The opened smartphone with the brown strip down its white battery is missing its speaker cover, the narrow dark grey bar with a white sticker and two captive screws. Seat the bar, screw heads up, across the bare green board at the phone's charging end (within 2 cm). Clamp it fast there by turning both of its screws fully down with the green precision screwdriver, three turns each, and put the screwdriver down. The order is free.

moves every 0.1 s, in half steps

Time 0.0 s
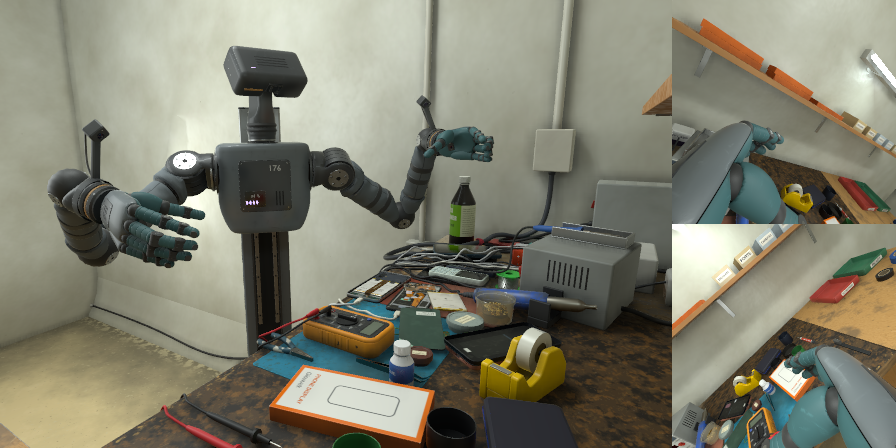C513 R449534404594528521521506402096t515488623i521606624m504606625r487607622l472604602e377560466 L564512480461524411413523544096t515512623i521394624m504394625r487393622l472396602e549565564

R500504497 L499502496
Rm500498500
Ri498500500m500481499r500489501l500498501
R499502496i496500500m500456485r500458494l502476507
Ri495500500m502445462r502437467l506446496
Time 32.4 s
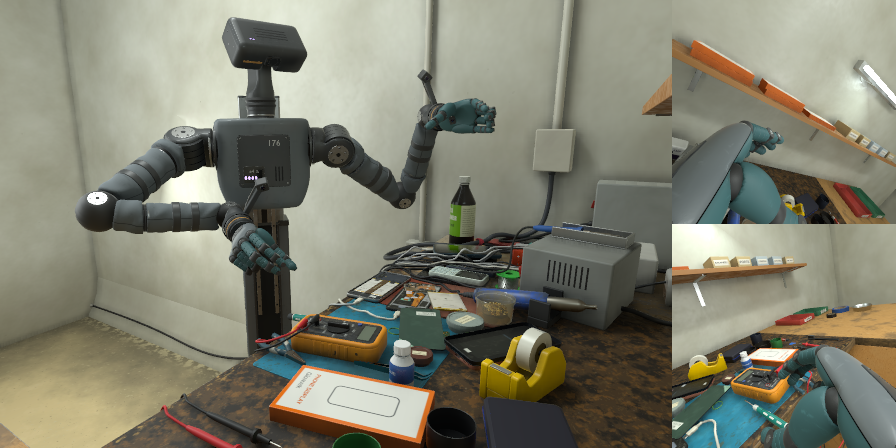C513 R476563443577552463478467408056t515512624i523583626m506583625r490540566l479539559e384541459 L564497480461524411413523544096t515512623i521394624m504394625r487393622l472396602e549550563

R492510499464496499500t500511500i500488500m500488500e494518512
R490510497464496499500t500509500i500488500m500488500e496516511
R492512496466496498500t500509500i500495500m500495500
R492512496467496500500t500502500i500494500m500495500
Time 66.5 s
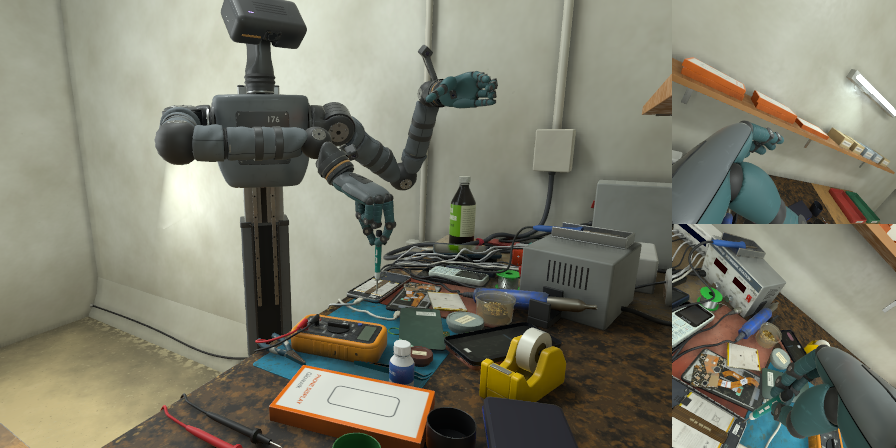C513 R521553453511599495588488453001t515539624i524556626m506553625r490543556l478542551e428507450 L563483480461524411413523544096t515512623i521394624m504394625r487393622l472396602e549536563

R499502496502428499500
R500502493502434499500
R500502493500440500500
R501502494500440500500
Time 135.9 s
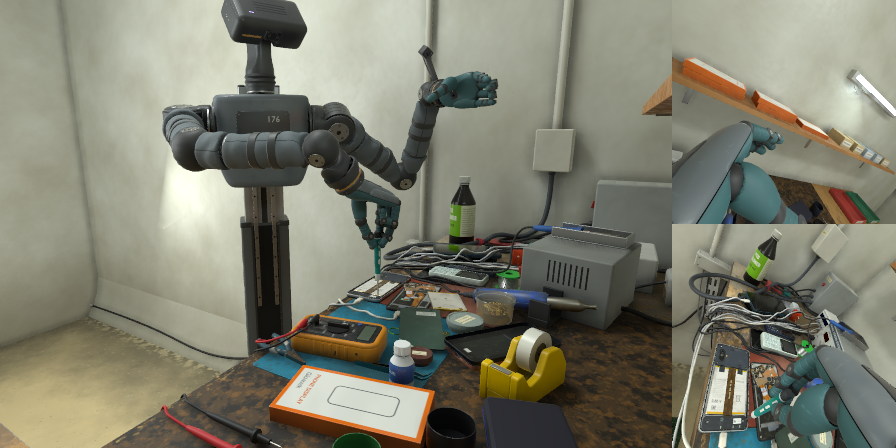C513 R520554452510599508585487552002t515538624i525556626m506553625r490543557l479542552e435511453 L564483480461524411413523544096t515512623i521394624m504394625r487393622l472396602e549536564

R499512496
R502508496
hold
Rt500507497i498495498m500497499r500500499
Rt500508497i498494498l500500499
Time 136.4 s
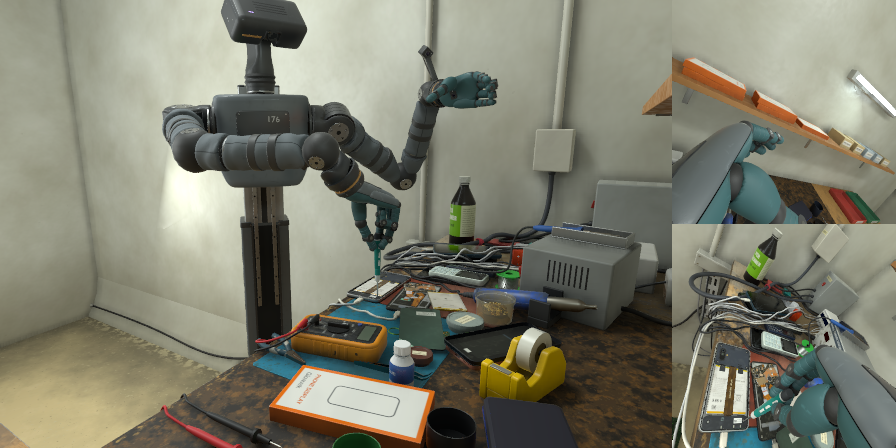C513 R520555453511599508585487552001t515538624i525556626m506553625r490543557l479542552e435511453 L564483480461524411413523544096t515512623i521394624m504394625r487393622l472396602e549536564

R499506496500504500500t500509497
R499506496500528500500m500496498
R499506498500554500500r500501499e445478477
R497506500500562500500
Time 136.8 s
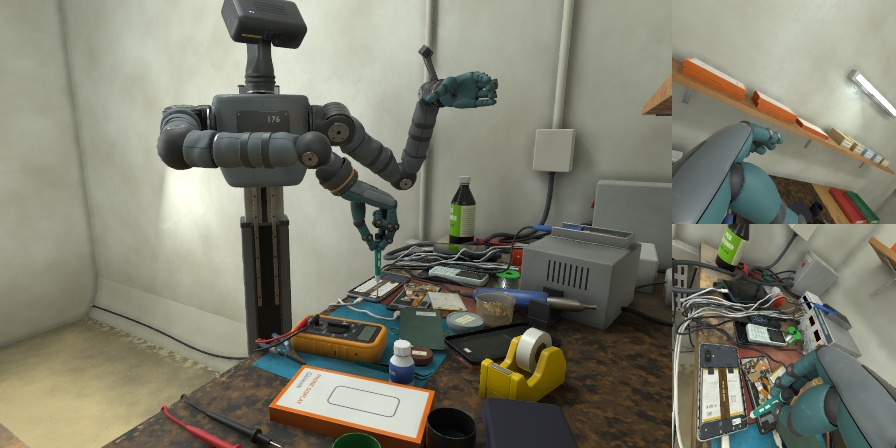C513 R520555452512599504595487528001t515539624i525556626m506553625r490543556l478542551e429510451 L564483480461524411413523544096t515512623i521394624m504394625r487393622l472396602e549536564

R498506501500560500500
R500508503500556500500e478458491
R498508504502554499500e492484496
R498508501503556500500e498514501
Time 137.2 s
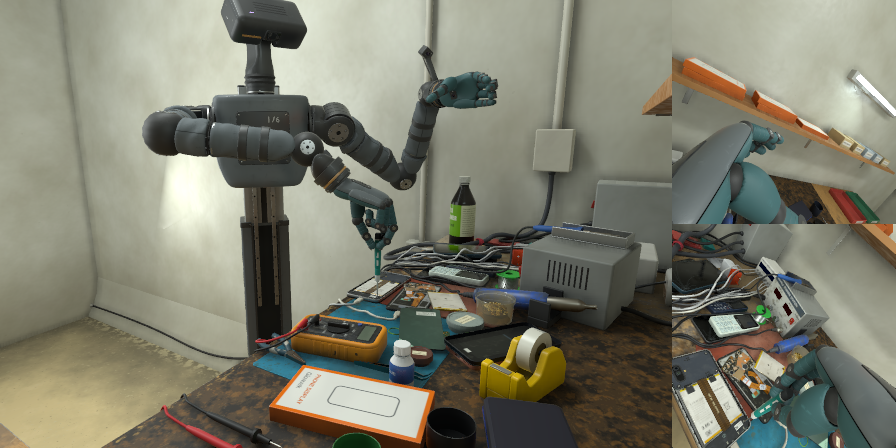C513 R520555454513599499598487487001t515539624i525556626m506553625r490543556l478542551e424503449 L564483480461524411413523544096t515512623i521394624m504394625r487393622l472396602e549536564

R499508498501562502500e511520504
R502508499500568500500
R503506500499570498500
R502506499499570498500e551532521
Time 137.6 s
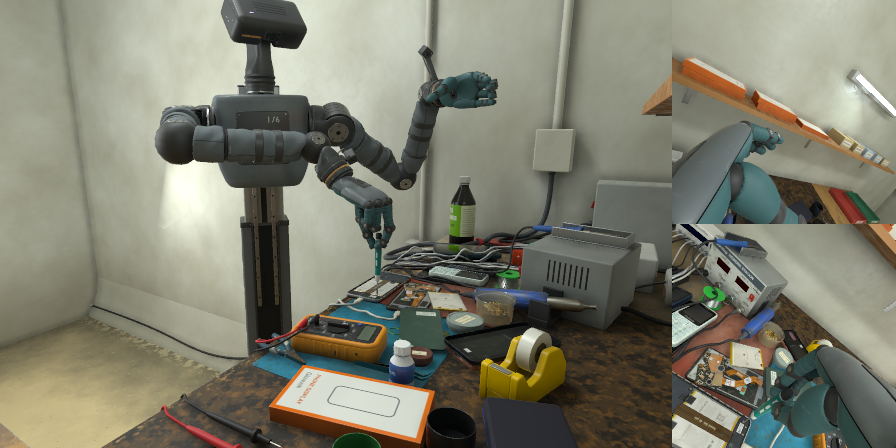C513 R521555454511599493580486442001t515539624i525556626m506553625r490543556l478542551e429507450 L564483480461524411413523544096t515512623i521394624m504394625r487393622l472396602e549536564

R502506499500570500500
R503506500500570500500
R503506500500570500500
R503506500500566500500
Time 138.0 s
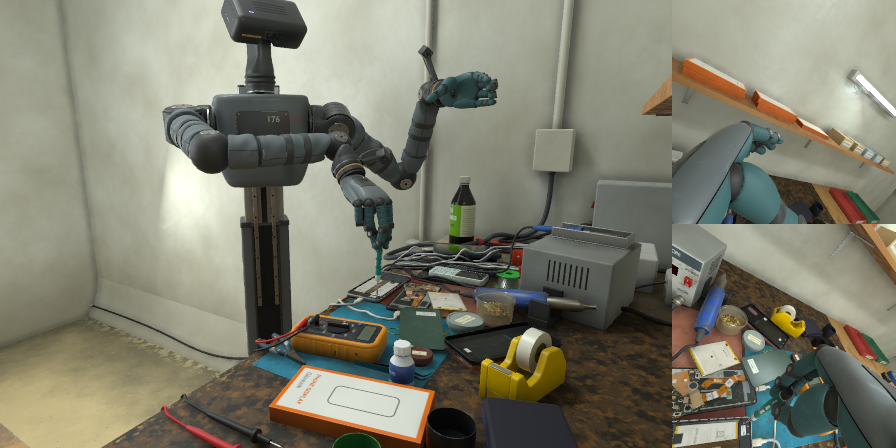C513 R521555454507599488541486410001t515539624i525556626m506553625r490543556l478542551e442512457 L564483480461524411413523544096t515512623i521394624m504394625r487393622l472396602e549536564

R500506500500542500500
R499506498500516500500
hold
hold
